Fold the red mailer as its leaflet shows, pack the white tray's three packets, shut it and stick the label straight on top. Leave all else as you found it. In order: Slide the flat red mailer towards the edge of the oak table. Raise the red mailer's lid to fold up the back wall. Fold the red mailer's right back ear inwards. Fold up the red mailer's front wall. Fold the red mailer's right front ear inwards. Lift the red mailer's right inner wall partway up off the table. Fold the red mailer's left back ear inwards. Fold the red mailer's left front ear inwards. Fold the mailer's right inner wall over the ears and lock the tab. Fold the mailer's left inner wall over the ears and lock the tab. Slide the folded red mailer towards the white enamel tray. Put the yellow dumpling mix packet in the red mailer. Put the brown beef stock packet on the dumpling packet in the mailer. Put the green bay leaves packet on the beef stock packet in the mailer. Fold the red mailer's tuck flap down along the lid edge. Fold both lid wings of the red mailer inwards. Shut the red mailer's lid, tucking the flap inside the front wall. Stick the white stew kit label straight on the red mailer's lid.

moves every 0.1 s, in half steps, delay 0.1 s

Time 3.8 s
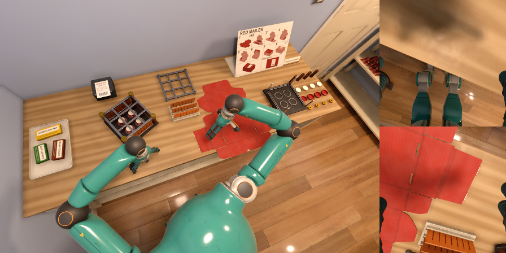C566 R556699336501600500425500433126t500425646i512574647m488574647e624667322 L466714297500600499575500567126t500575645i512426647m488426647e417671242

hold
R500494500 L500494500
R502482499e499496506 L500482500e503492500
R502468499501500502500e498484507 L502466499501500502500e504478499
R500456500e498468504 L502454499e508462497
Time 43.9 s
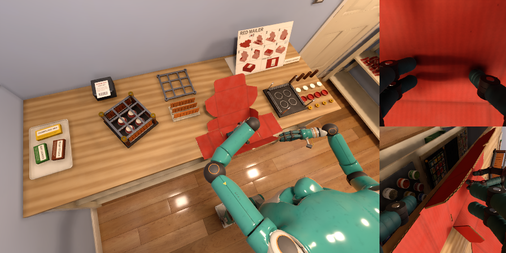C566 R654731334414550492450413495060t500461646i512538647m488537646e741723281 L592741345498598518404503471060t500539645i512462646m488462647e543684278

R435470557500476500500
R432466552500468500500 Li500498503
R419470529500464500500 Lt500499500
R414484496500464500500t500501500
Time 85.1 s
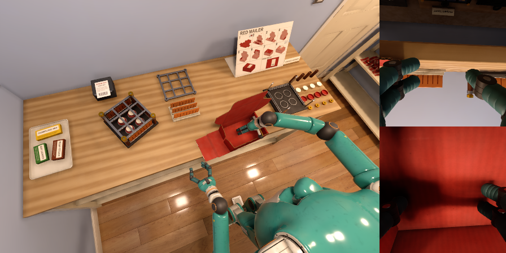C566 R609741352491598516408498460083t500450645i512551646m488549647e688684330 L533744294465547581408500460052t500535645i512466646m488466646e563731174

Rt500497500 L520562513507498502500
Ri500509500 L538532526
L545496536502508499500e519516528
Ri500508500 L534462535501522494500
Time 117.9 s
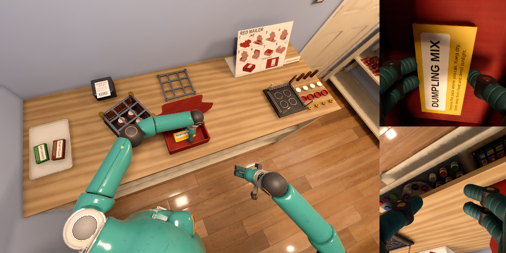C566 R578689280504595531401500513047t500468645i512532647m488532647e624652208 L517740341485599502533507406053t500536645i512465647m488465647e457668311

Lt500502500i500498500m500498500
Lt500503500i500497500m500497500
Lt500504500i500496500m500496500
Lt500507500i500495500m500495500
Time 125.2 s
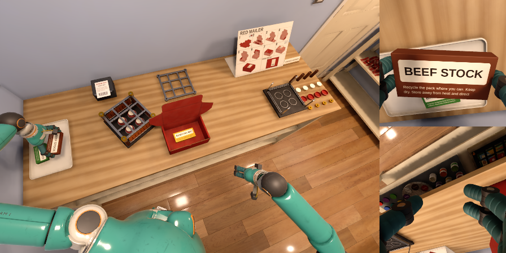C566 R578689280504595531401500513047t500468645i512532647m488532647e624652208 L362708315500600500511501401104t500562646i512441647m488441647e362625244

L628498503499528498500
L628500503500528500500
L628502503500528500500
L628500503499528498500
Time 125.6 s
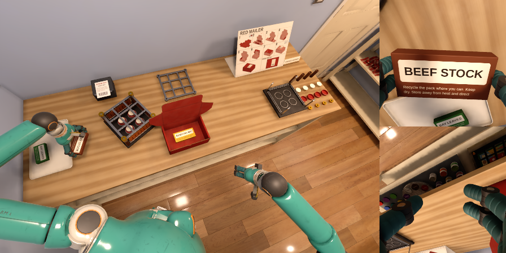C566 R578689280504595531401500513047t500468645i512532647m488532647e624652208 L391707315499600500489500401104t500562646i512441647m488441647e363625248

L628500503499528498500
L628500503499528498500
L628500503500528497500
L628498503500526497500
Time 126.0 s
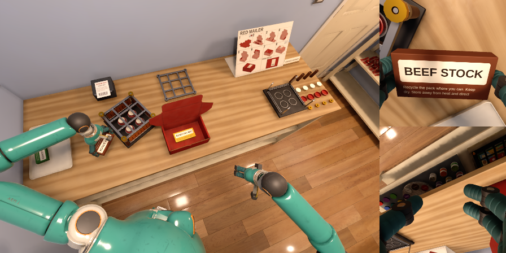C566 R578689280504595531401500513047t500468645i512532647m488532647e624652208 L423707316500600500466500406104t500562646i512441647m488441647e367633268

L627498501500526500500e548540602
L628500503500528500500e562538604
L626502507499530498500e576532600
L627506514499530498500
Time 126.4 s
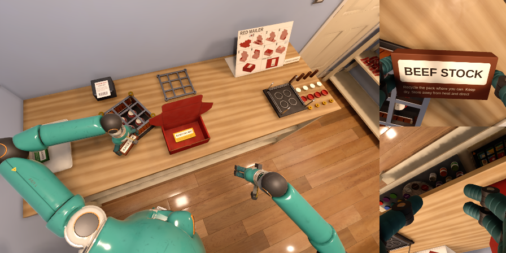C566 R578689280504595530401500513047t500468645i512532647m488532647e624652208 L451707316500600500446500416104t500562646i512441647m488441647e380641290

L624506524502530499500
L621512533500532500500
L620516542500534500500
L616518547502534499500
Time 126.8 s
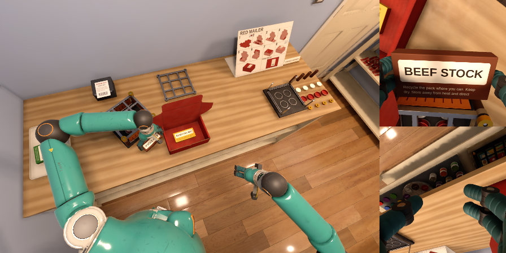C566 R578689280504595531401500513047t500468645i512532647m488532647e624652208 L478710323499600500427499431104t500562646i512441647m488441647e404649308

L614520551500534497500
L614522554500536497500e617518529
L614522554502536499500
L612520555502534499500
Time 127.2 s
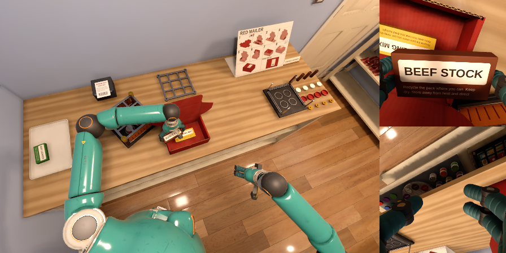C566 R578689280504595531401500513047t500468645i512532647m488532647e623652208 L503714334500600499412500453104t500562646i512441647m488441647e431654314

L598520546502530499500
L555510526502518499500
hold
hold
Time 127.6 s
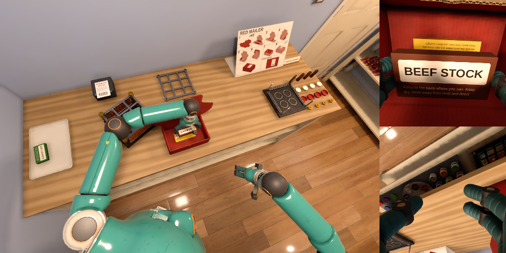C566 R578689280504595531401500513047t500468645i512532647m488532647e624652208 L517717340500600499406499466104t500562646i512441647m488441647e446656314

L497500502
hold
hold
L500530500
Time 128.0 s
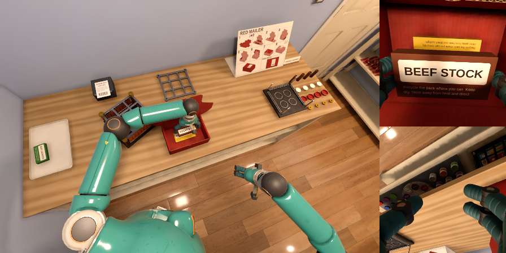C566 R578689280504595531401500513047t500468645i512532647m488532647e623652208 L517717340500600500406500466104t500562646i512441647m488441647e446656314

L498562501
L497576502
L498568504
L500552503
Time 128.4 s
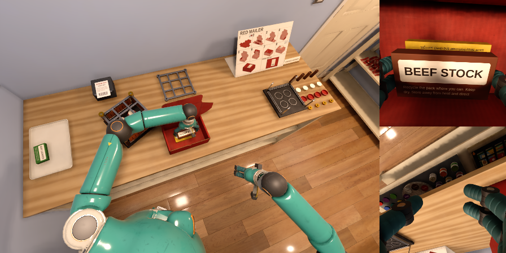C566 R578689280504595531401500513047t500468645i512532647m488532647e624652208 L516732341500600499406500466104t500562646i512441647m488441647e446665314

L500534500t500493501i500506501m500506501
L500516500t500498500i500502500m500502500
Lt500501500i500499500m500499500
Lt500502500i500498500m500498500
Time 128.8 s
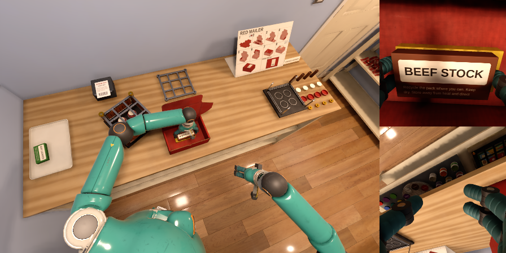C566 R578689280504595531401500513047t500468645i512532647m488532647e624652208 L517736341500600500406500466106t500563645i512440646m488440647e447667313

Lt500503500i500497500m500497500
Lt500503500i500496500m500496500
Lt500505500i500493500m500494500
Lm500494500
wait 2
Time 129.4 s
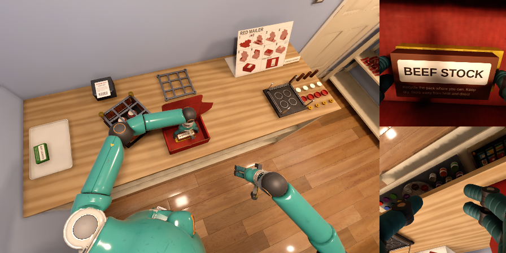C566 R578689280504595531401500513047t500468645i512532647m488532647e624652208 L517736341500600500406500466121t500570645i512432646m488432647e447667313

hold
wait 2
L502452496e498466504
L498406491500498500500t500495500i500505500m500504500
L478396481500492500500t500487500i500512500m500511500
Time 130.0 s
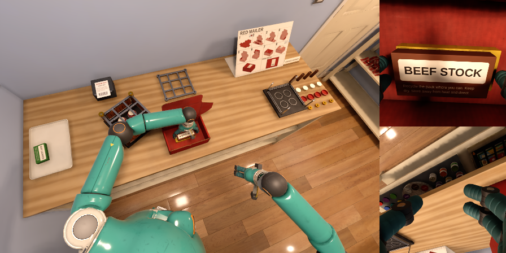C566 R578689280504595531401500513047t500468645i512532647m488532647e624652208 L517729340500600500406500466121t500570645i512431646m488431647e446661314

L451418469498482501500i500512500m500511500
L420444461500472500500t500491500i500512500m500511500
L395470452500464500500t500495500i500511500m500511500
L382482447498458501500t500496500i500505500m500509500e375476482
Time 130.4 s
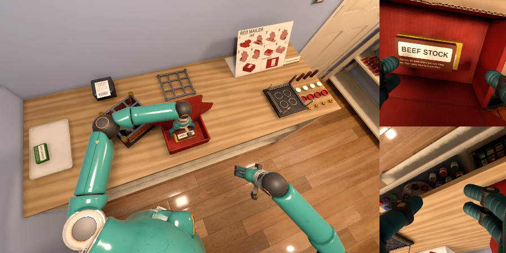C566 R578689280504595531401500513047t500468645i512532647m488532647e624652208 L503713333500600501413501451094t500557646i512446647m488445647e426653314

L382482447498458501500t500495500i500505500m500504500e377472471
L382484447498458501500t500499500i500502500m500500499e381472460
L381484450497458500500t500503500i500503500m500501500
L379486457497462500500t500506500i500498500m500497500
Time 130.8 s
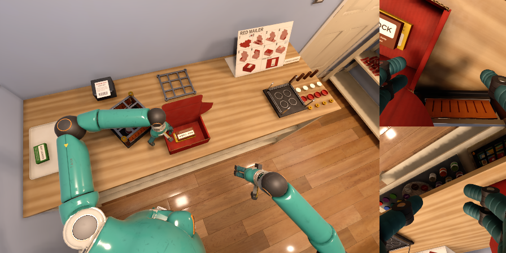C566 R578689280504595531401500513047t500468645i512532647m488532647e624652208 L480710323500600501430501429084t500553646i512451647m488451647e406649308

L375490465498464501500t500510500i500489501m500489501
L372494474498466501500t500511500i500483500m500484500
L371496483498470501500t500509500i500485500
L370498488498472501500i500492499m500493499
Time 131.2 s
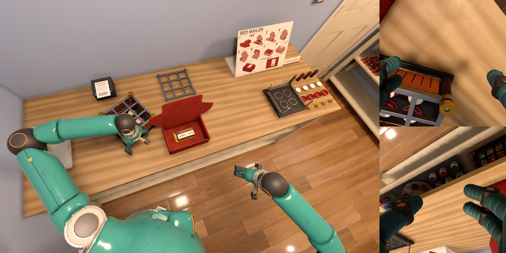C566 R578689280504595531401500513047t500468645i512532647m488532647e624652208 L453707316500600501453501412104t500563646i512442647m488441647e381642291

L371500493500472500500
L371500493500472500500
L370500494498474501500
L370500494498474501500
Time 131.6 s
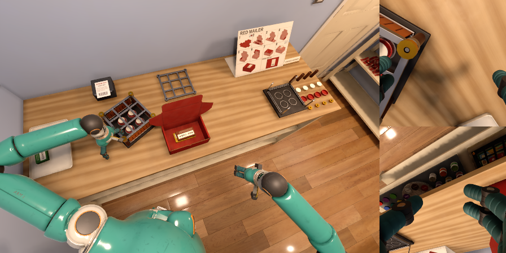C566 R578689280504595531401500513047t500468645i512532647m488532647e624652208 L420707314501600500475500403116t500568646i512434647m488434647e365630262

L371498496501474502500t500499500e484472417
L370498494501472502500
L370500494500472500500
L371502493498474501500
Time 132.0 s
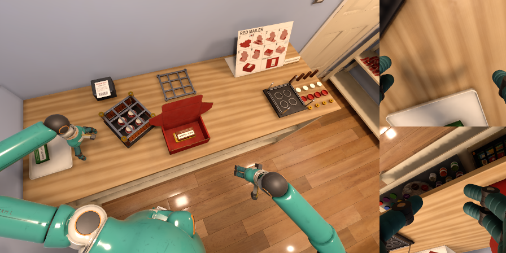C566 R578689280504595531401500513047t500468645i512532647m488532647e623652207 L391707313501600500496500400115t500567646i512434647m488434647e363624245

L371498493500474503500
L371498493501474502500
L371500493500472500500e499504488
L370500494500472500500e496512501
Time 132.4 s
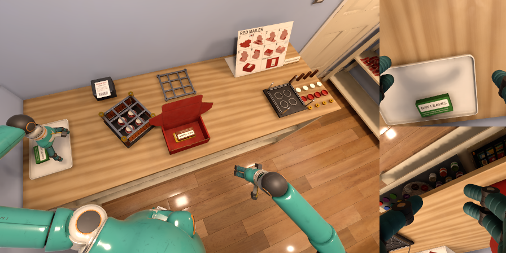C566 R578689280504595531401500513047t500468645i512532647m488532647e624652208 L363707312501600500516500401115t500567646i512434646m488434647e363623240

L371502496501474502500
L372504494501474502500
L381516493498476501500
L418542498500484503500
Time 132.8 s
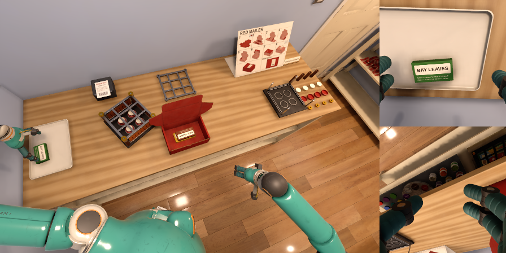C566 R578689280504595531401500513047t500468645i512532647m488532647e624652208 L334708310501600500536500407115t500567646i512434646m488434647e362627246

L457568503501492502500
L481582505
L490580503
L496550501
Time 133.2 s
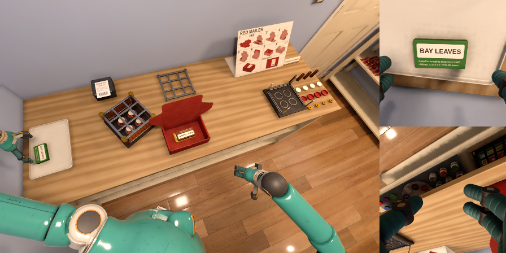C566 R578689280504595531401500513047t500468645i512532647m488532647e624652208 L325723311501600500541500409115t500567646i512434646m488434647e362632255

hold
hold
L500498500
L498504501
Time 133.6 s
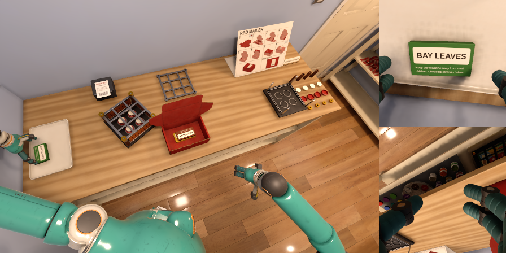C566 R578689280504595531401500513047t500468645i512532647m488532647e624652208 L325727311500600500541500409115t500567646i512434646m488434647e362633256

L500528503500498500500
L498552504500496500500
L497558502
L498550501t500496500i500505500m500504500
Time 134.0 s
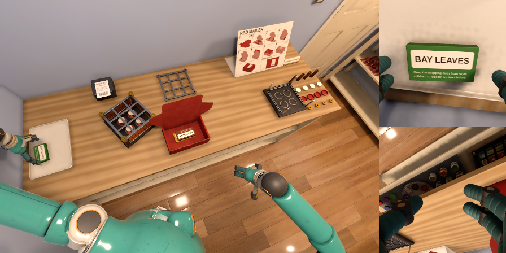C566 R578689280504595531401500513047t500468645i512532647m488532647e624652208 L324733311500600500542500409115t500567646i512434646m488434647e362635259

L500532500m500505500
L502518499t500496500i500505500m500505500
Li500505500m500505500
Lt500498500m500505500
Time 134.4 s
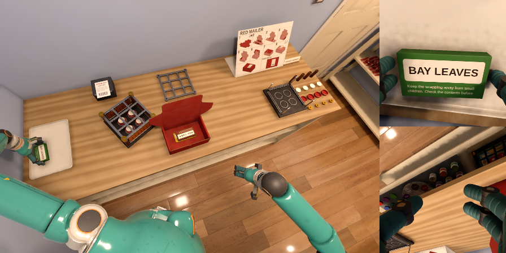C566 R578689280504595531401500513047t500468645i512532647m488532647e624652208 L324741311500600500543500410105t500562646i512440646m488439647e363638264

Lt500498499i500503500m500503500
Lt500497499
Lt500501500m500501500
Lt500497501i500505501m500505501
Lt500492502i500508501m500509501
